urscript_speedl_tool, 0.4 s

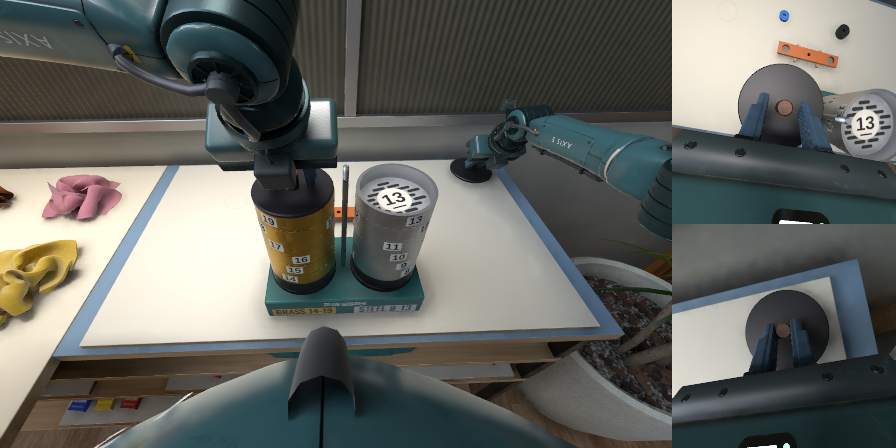R 361 438 626, -2 83 56, 100 0 4, 17. L -56 221 287, -1 86 50, 100 -1 4, 36. Base. Head -2 47. Camera 481, 0 73 68, 100 0 0

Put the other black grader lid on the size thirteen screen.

speedl(in_tool([0.037, -0.024, -0.112, 0.00, 0.00, 0.00]), a=5) # right
rq_move(233) # right
speedl(in_tool([0.055, -0.010, -0.047, 0.00, 0.00, 0.00]), a=5) # left
rq_move(153) # left
set_base([0.000, 0.000, 0.000])
set_head([0.00, 0.00])
